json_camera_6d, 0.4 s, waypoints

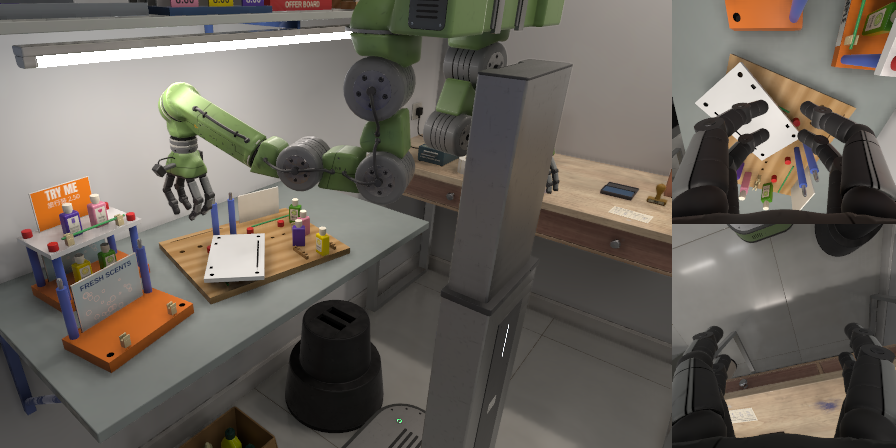R 630 -138 1577, -2 90 43, -59 -36 72, 126, tips 18 -74 147, 18 74 147, -18 74 147, -18 -74 147. L -350 -35 1171, -5 89 45, -86 -27 44, 34, tips 18 25 146, 18 -25 146, -18 -25 147, -18 25 147. Base. Camera 677, 2 -90 -44
{"right": {"position": [0.630, -0.138, 1.577], "rotation": [-0.804, 0.245, -0.542, -0.595, -0.360, 0.719], "gripper": 0.126, "thumb": [0.018, -0.074, 0.147], "index": [0.018, 0.074, 0.147], "middle": [-0.018, 0.074, 0.147], "ring": [-0.018, -0.074, 0.147]}, "left": {"position": [-0.350, -0.035, 1.171], "rotation": [-0.510, 0.361, -0.781, -0.859, -0.267, 0.438], "gripper": 0.034, "thumb": [0.018, 0.025, 0.146], "index": [0.018, -0.025, 0.146], "middle": [-0.018, -0.025, 0.147], "ring": [-0.018, 0.025, 0.147]}, "base": [0.000, 0.000, 0.000]}

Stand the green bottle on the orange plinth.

{"right": {"position": [0.631, -0.137, 1.578], "rotation": [-0.803, 0.244, -0.543, -0.595, -0.361, 0.718], "gripper": 0.126, "thumb": [0.018, -0.074, 0.147], "index": [0.018, 0.074, 0.147], "middle": [-0.018, 0.074, 0.147], "ring": [-0.018, -0.074, 0.147]}, "left": {"position": [-0.258, -0.070, 1.289], "rotation": [-0.568, 0.352, -0.744, -0.822, -0.281, 0.495], "gripper": 0.033, "thumb": [0.018, 0.025, 0.147], "index": [0.018, -0.024, 0.146], "middle": [-0.018, -0.024, 0.147], "ring": [-0.018, 0.024, 0.147]}, "base": [0.000, 0.000, 0.000]}
